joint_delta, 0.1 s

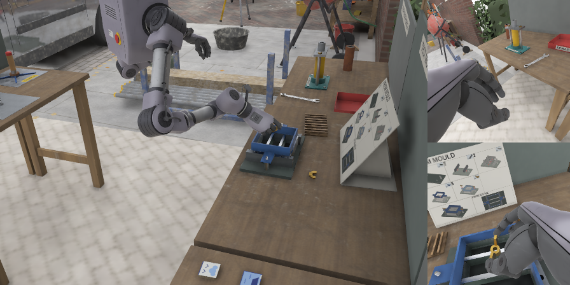R joints -39 34 126 -21 -54 130, 361 -414 140, 66 25 -71, 26 -96 -9, 27, tips 14 16 124, 23 72 125, 5 44 66, -12 42 58, -28 40 53. L joints -2 22 130 20 -80 41, 472 303 212, 17 -34 -93, -95 -32 -5, 20, tips 16 -30 124, 22 -65 125, 5 -64 126, -12 -65 122, -32 -65 109. Torso joints 577. Base. Camera -538 -1527 890, 43 75 -50, 86 -51 -3

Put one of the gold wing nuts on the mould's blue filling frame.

R500501500501500501485t500510499i499491498m500501499r500501498l500500499 L501499499499500499501t500500501i500500500m500499500r500500500l500501500 B457463521
